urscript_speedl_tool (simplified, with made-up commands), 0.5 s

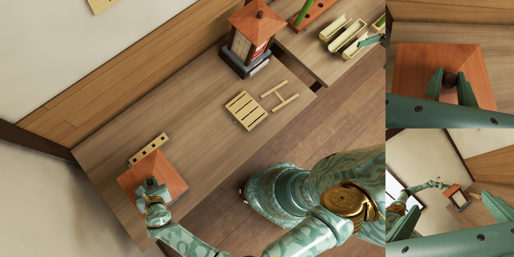R 593 647 452, -95 7 -30, -25 35 90, 110. L -157 905 68, -29 70 65, 92 0 40, 25. Base. Camera 1215, 1 96 29, 100 -1 0

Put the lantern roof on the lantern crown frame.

right: speedl(in_tool([0.000, 0.000, 0.000, 0.00, 0.00, 0.00]), a=5)
right: rq_move(0)
left: speedl(in_tool([-0.017, 0.000, 0.017, 0.00, 0.00, 0.00]), a=5)
left: rq_move(254)
set_base([0.000, 0.000, 0.000])
